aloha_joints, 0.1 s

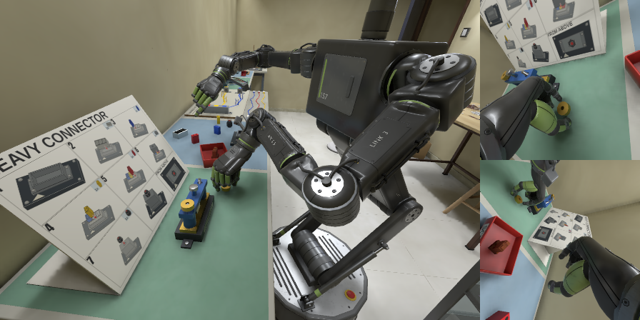R joints 78 82 -81 124 79 -32 -33, 471 -256 175, 58 -5 -81, 32 93 17, 33, tips 15 13 124, 15 80 126, 6 43 74, -10 40 66, -22 39 60. L joints 56 16 -81 110 21 -104 95, 433 5 19, 1 -1 -100, -97 -24 -1, 25, tips 15 -19 124, 15 -75 126, 7 -43 74, -10 -40 66, -22 -39 60. Torso joints 387. Base. Camera 552 530 427, -26 -82 -51, -96 28 2
[0.979, 0.283, -1.409, 1.921, 0.361, -1.820, 1.650, 0.26, 0.015, -0.019, 0.124, 0.015, -0.075, 0.126, 0.007, -0.043, 0.074, -0.010, -0.040, 0.066, -0.022, -0.039, 0.060, 1.360, 1.424, -1.420, 2.170, 1.385, -0.551, -0.581, 0.35, 0.015, 0.013, 0.124, 0.015, 0.080, 0.126, 0.006, 0.043, 0.074, -0.010, 0.040, 0.066, -0.022, 0.039, 0.060, 0.387, 0.000, 0.000, 0.000]

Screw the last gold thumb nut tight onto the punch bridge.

[0.979, 0.283, -1.409, 1.922, 0.362, -1.820, 1.650, 0.21, 0.014, -0.024, 0.124, 0.015, -0.068, 0.125, 0.007, -0.043, 0.074, -0.010, -0.041, 0.065, -0.022, -0.039, 0.060, 1.360, 1.424, -1.420, 2.171, 1.384, -0.551, -0.581, 0.35, 0.015, 0.013, 0.124, 0.015, 0.080, 0.126, 0.006, 0.043, 0.074, -0.010, 0.040, 0.066, -0.022, 0.040, 0.059, 0.388, 0.000, 0.000, 0.000]
